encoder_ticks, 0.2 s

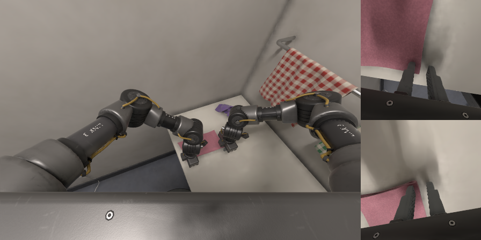R joints 69 31 -114 99 -62 -27 48, 426 -256 25, 4 -9 -99, -94 -33 -1, 22. L joints 68 -12 -119 85 -64 -19 -63, 348 -48 24, 0 0 -100, -94 -33 0, 22. Torso joints 856. Base. Head 0 56. Camera 121 0 759, 56 0 -83, 0 -100 0
2838,2398,750,3176,1339,1741,2595,22,2823,1914,699,3009,1317,1830,1328,22,856,0,0,2048,2048,2685

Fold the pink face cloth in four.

2835,2405,748,3188,1339,1734,2600,22,2817,1910,703,3013,1309,1822,1337,22,856,0,0,2048,2048,2685
